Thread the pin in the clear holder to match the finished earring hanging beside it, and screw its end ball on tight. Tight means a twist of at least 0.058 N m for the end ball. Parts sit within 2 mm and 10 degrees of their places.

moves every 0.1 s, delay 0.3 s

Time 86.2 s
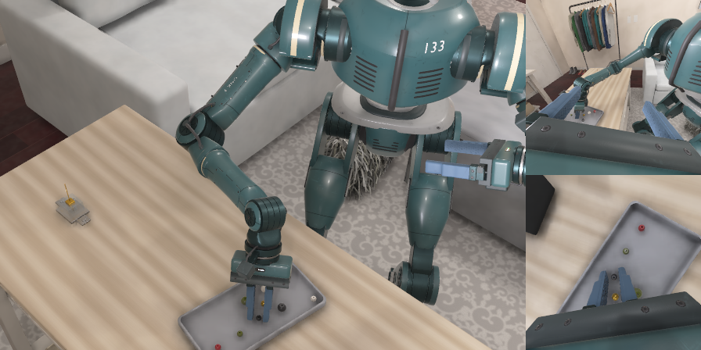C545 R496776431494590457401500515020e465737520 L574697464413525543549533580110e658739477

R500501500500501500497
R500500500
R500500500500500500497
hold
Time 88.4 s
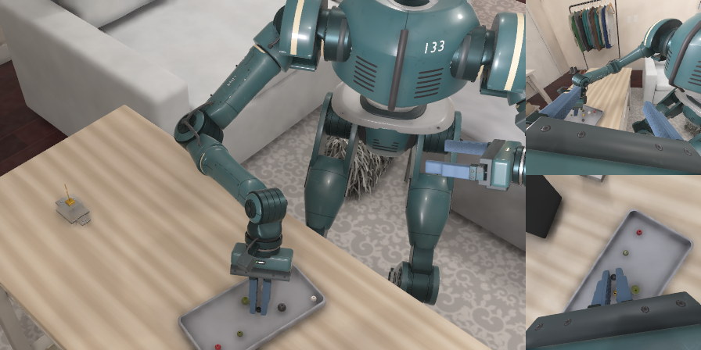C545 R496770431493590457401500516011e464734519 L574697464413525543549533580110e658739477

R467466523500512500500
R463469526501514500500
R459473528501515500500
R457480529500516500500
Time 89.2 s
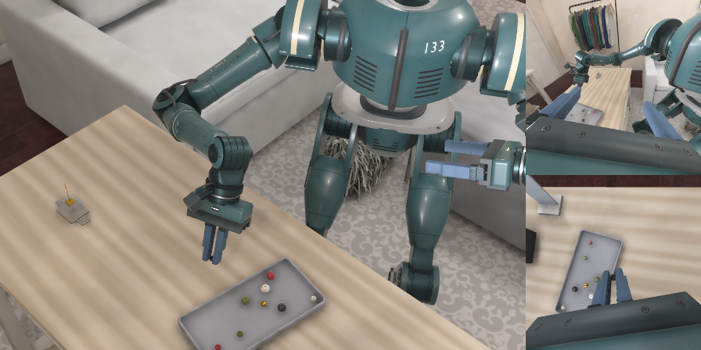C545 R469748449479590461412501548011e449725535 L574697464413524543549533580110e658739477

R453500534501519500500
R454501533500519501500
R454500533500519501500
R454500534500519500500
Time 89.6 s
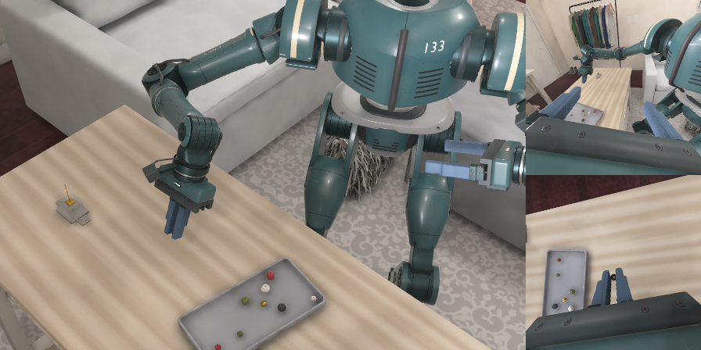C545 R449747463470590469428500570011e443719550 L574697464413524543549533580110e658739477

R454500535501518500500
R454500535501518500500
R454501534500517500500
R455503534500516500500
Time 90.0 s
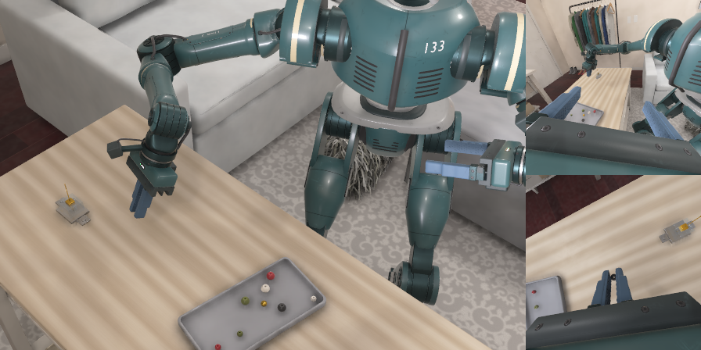C545 R430747477462590478450500587011e440709564 L574697464413525543549534580110e658739477

R458506532500512500500
R461507530500509500500
R470506523500505501500
R480505515500503501500
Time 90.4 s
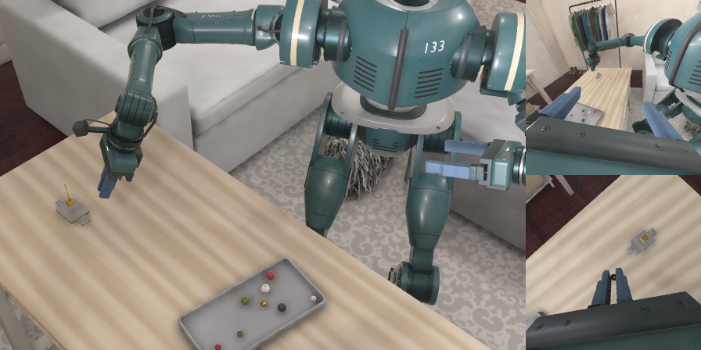C545 R411747491458590487472500596011e439697574 L574697464413525543549534580110e658739477

R490503507
hold
hold
R500500500
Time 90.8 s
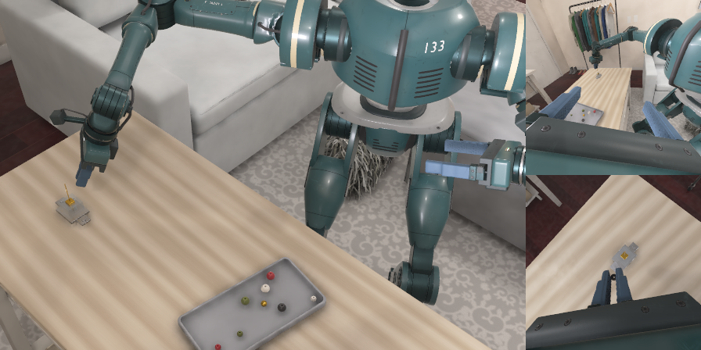C545 R400750500457590490479500598011e440690577 L574697464413525543549533580110e658739477

R499501501
R493504505
R486507510
R483508512
R485507512
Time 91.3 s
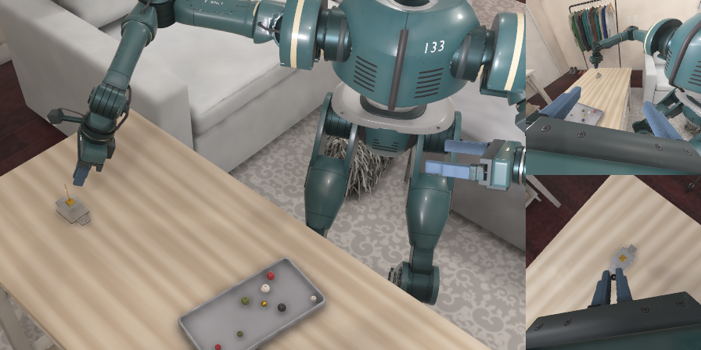C545 R399750500457590490479500598011e440689577 L574697464413525543549533580110e658739477

R490504507500499500500
hold
hold
hold
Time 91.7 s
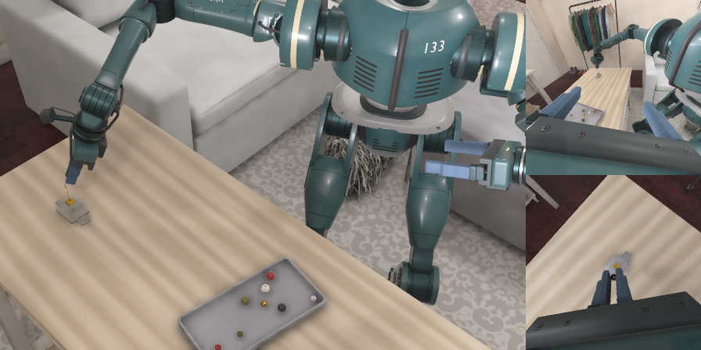C545 R393753505457590490478500598011e441687578 L574697464413525543549534580110e658739477

hold
R496499498
R492499496
R491500496
R494502498
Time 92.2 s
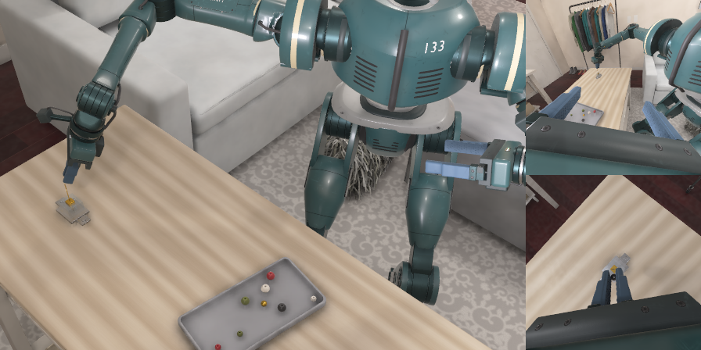C545 R392753505457590490478500597011e441687578 L574697464413525543549533580110e658739477

R497503499
R499504500
R500504500
R500505500
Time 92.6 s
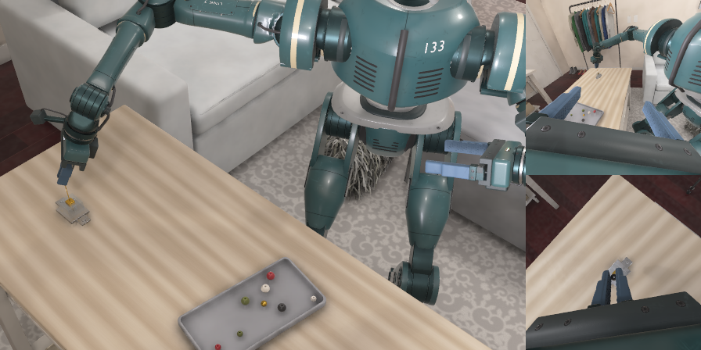C545 R389754504457590490478500597011e440690577 L574697464413525543549533580110e658739477

R500511500
R500517500
R500522500
R500523500
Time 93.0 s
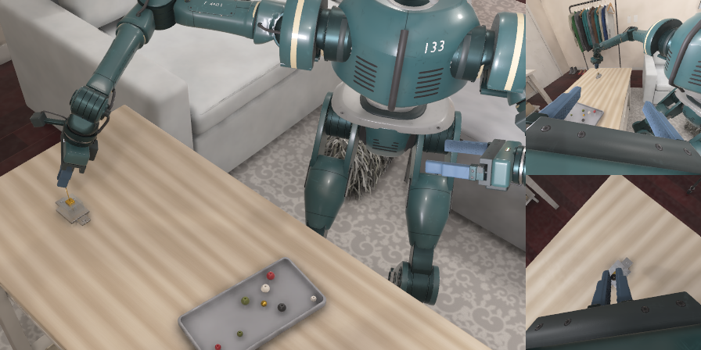C545 R389756503457590490478500597011e440691577 L574697464413525543549534580110e658739477

R500522501
R500518500
R500511501
hold
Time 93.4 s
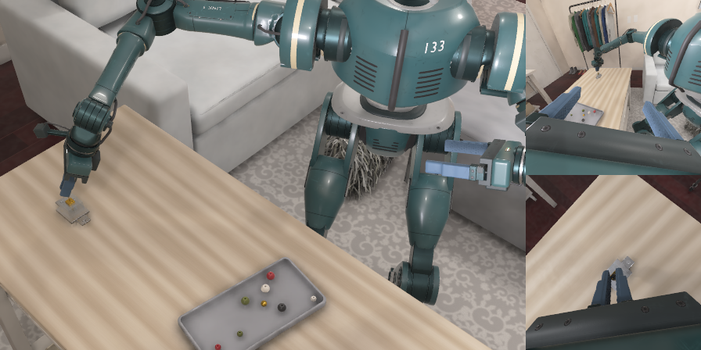C545 R389765503457590490478500598011e440695575 L574697464413525543549533580110e658739477

hold
hold
hold
R500500500500500500510
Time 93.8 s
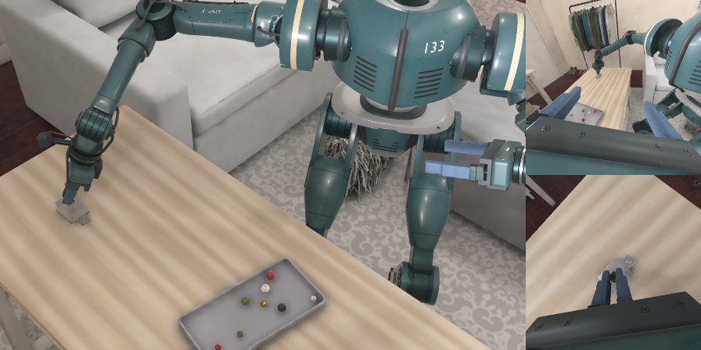C545 R389768504457590490478500597011e440696575 L574697464413525543549534580110e658739477

hold
hold
hold
R500498500
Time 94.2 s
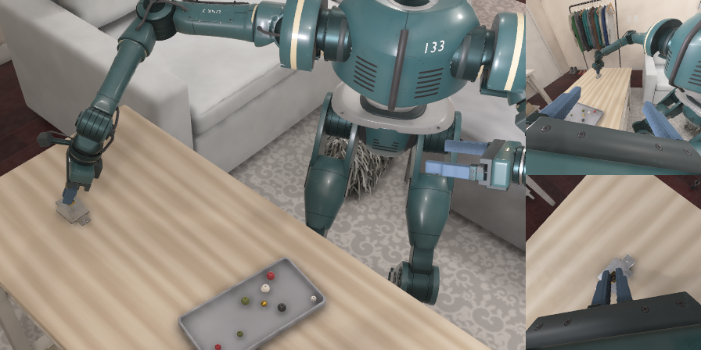C545 R389768504457590490478500597018e440696575 L574697464413525543549533580110e658739477

R500489499
R500477499
R500463499
R503455498500499500506
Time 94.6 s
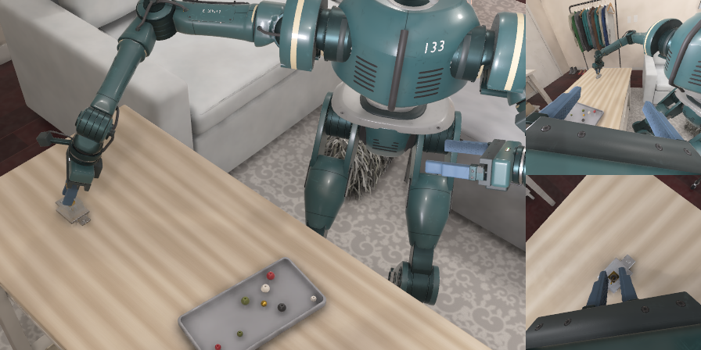C545 R389767504457590490478500598021e440696575 L574697464413525543549533580110e658739477

R517461489500495500500
R533476478501490500500
R543492471501486500500
R547501468500484499500
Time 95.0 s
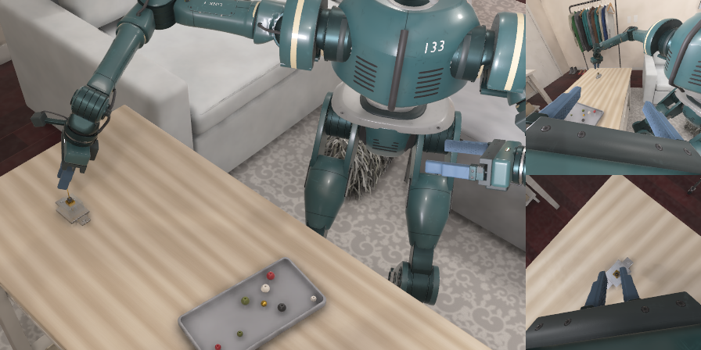C545 R392751502457590489475500597027e440689577 L574697464413525543549534580110e657739477

R548505467499484499500
R549505467500484500500
R550505468500484500500
R550505467500484499500
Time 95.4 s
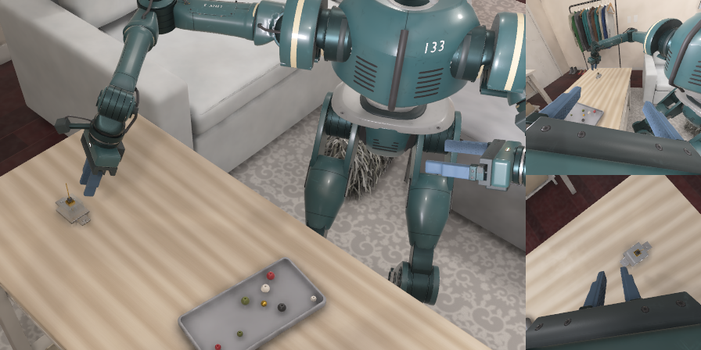C545 R411749489461590480455500589027e440696574 L574697464413525543549533580110e657739477

R549505467500484499500e502531474
R550506467500484500500e504530471
R550505468500484500500
R551505468500484500500
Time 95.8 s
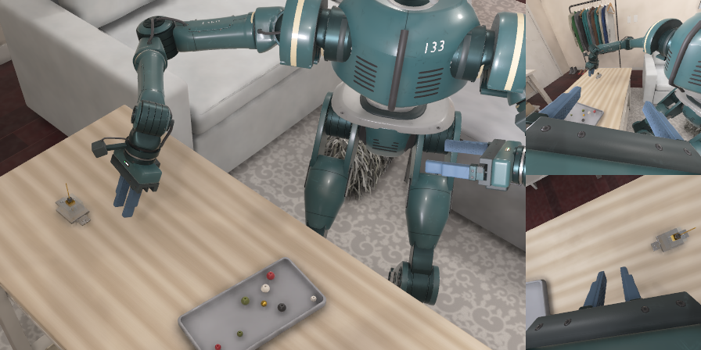C545 R432752476467590472435500576027e440710565 L574697464413525543549533580110e658739477

R550505468500484500500
R550505468500484499500
R550505468500484499500
R550506469499484500500
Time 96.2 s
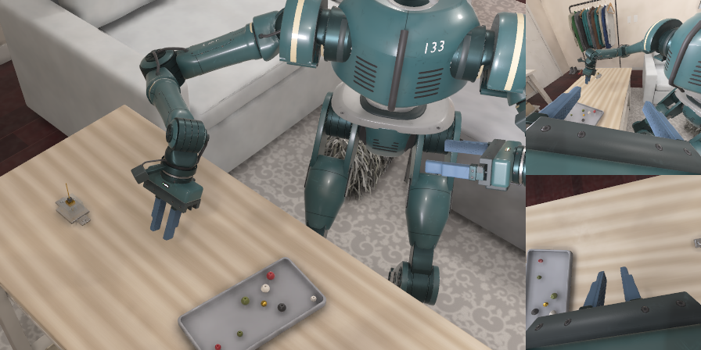C545 R453754463474590466420499559027e444721551 L574697464413525543549533580110e657739477

R550509470499484500500
R548514471500484500500
R541524475500486500500
R533531480500489499500
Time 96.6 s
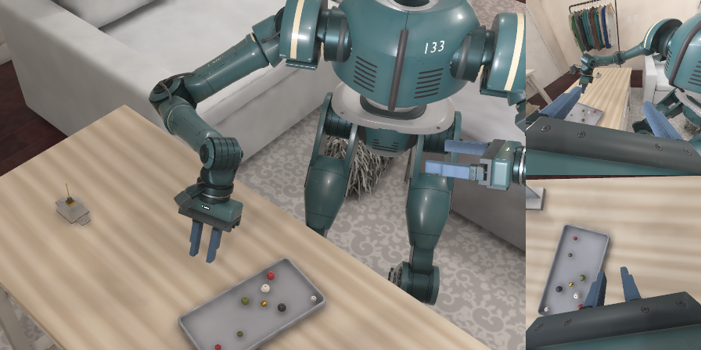C545 R474757450483590460408500539027e451729535 L574697464413525543549534580110e657739477

R521530488500493499500
R511524493499496500500
R504513498
hold
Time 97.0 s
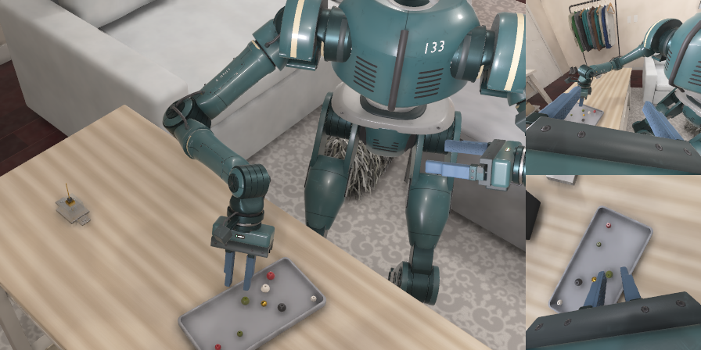C545 R488768441490591459403500524027e458735527 L574697464413525543549533580110e658739477

R500500500
hold
R500501500
R500505500
R500509500
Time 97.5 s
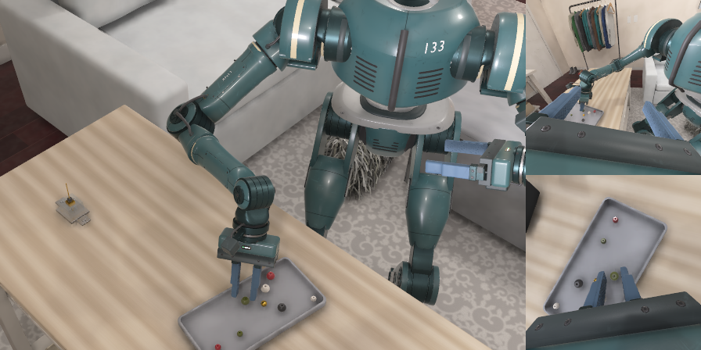C545 R489771440490590458402500522027e459736528 L574697464413525543549533580110e657739477

R501511499
R500510499
R500508500
R500506500
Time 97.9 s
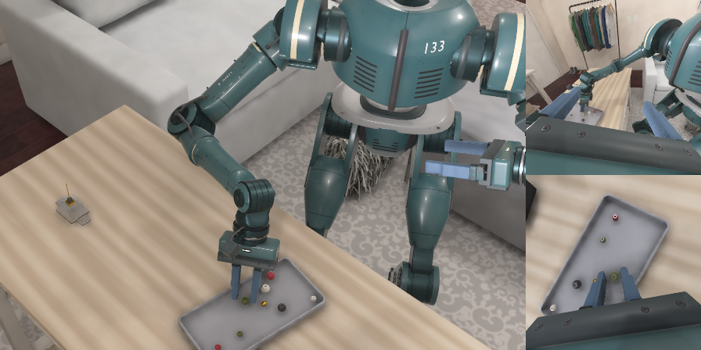C545 R489774440490590458403500522027e459737528 L574697464413525543549533580110e657739477

hold
hold
hold
R500500500500500500497
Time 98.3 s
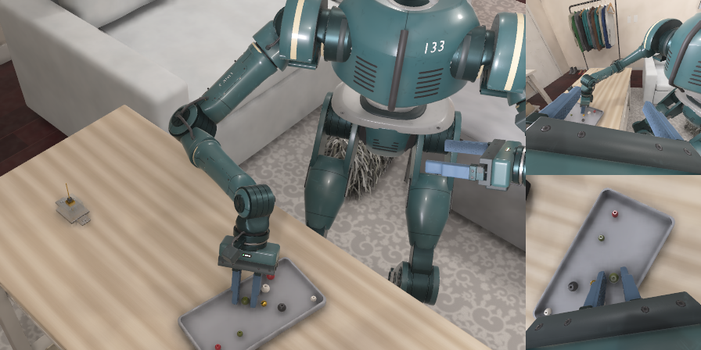C545 R489777440490590458403500522027e460738529 L574697464413525543549533580110e657739477

hold
R500500500500500500497
hold
R500500500501500500497
hold
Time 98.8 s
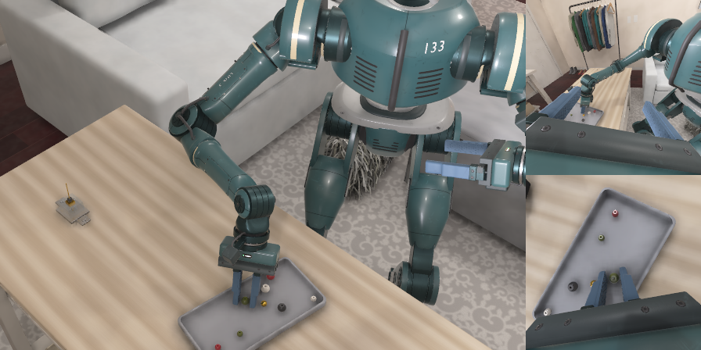C545 R489777440490590458403500522021e460738529 L574697464413525543549533580110e657739477

R500500500500500500497
hold
hold
hold
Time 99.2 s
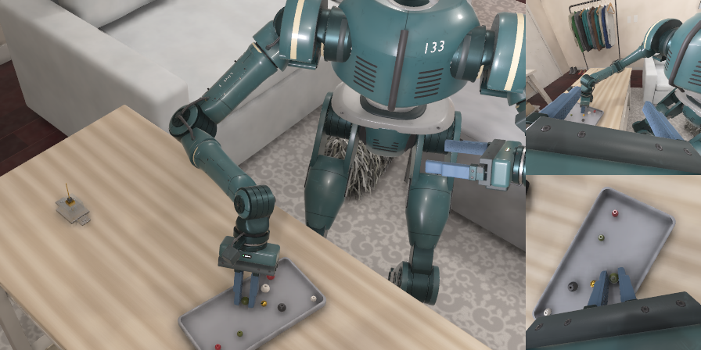C545 R489777440490590458403500522017e460738528 L574697464413525543549533580110e657739477

R500497500
R500493500
R500486500
R500482500
R500483500
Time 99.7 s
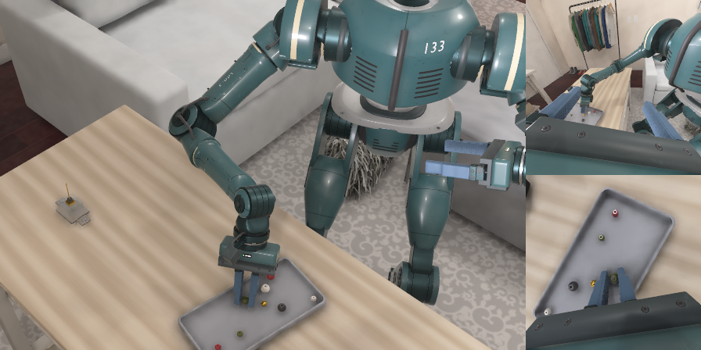C545 R489775440490590458403500522017e460737528 L574697464413525543549533580110e657739477

hold
R499498500
hold
hold
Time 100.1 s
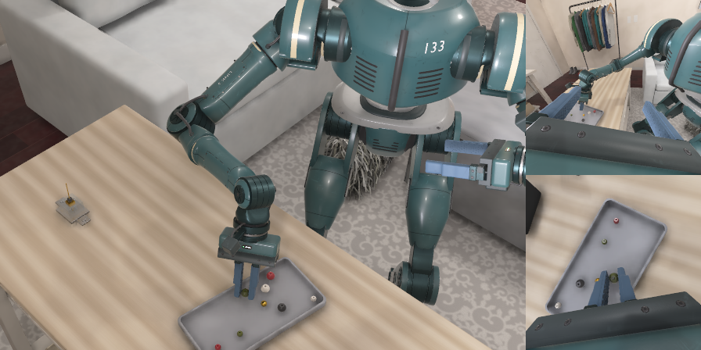C545 R489769440490590458403500522017e459736527 L574697464413525543549534580110e657739477

R494494503500502500500
R487487508500504500500
R478477514500507500500
R472472519500509500500
R466470522500512500500
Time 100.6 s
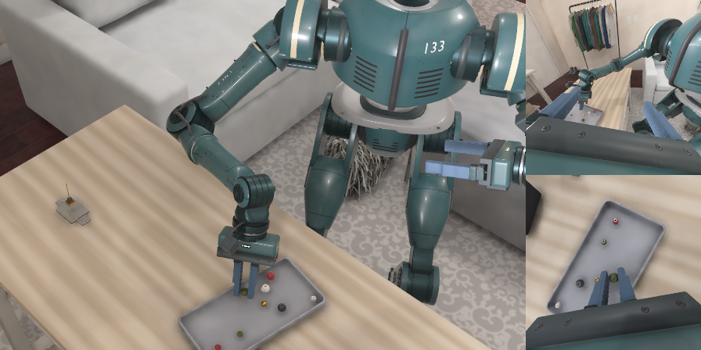C545 R487768441489590458403500524017e457734528 L574697464413525543549533580110e657739477

R462472525500513500500
R458476527500515500500
R457483528501516500500
R455489530501517500500
